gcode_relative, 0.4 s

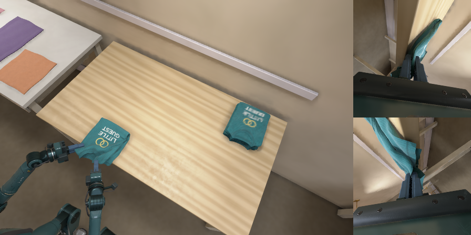R 480 22 824, 67 67 -32, -42 -1 -91, 3. L 515 146 823, 78 -50 -36, 42 1 91, 8. Base. Camera 428 -434 1844, 42 19 -89, 47 -88 3

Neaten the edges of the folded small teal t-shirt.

T1 G91 G1 X0.3 Y-1.3 Z5.4 A0.0 B0.0 C0.0 S0.0
